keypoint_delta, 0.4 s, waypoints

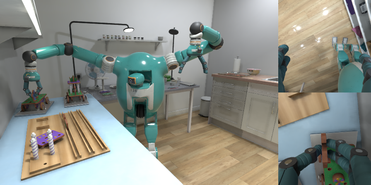R -671 270 1003, -5 100 0, -96 -5 -27, 4, tips 0 -11 145, 12 9 147, -12 9 147. L 316 115 961, 0 100 0, -100 0 2, 126, tips 0 75 145, 12 -74 147, -12 -74 147. Base. Camera 414, 0 25 97, 100 0 0

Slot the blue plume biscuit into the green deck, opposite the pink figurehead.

R450508535496499498504499501t500508496i500494498m500493497 L500500500 B500500500
